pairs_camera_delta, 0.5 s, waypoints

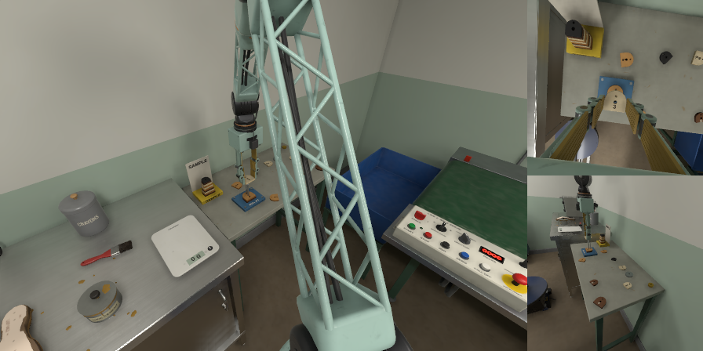R -72 2 1036, 0 80 60, 75 -40 53, 54. Camera 779, 0 -80 -60

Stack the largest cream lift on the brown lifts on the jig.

position x=+0 y=+9 z=+7 grip=-8
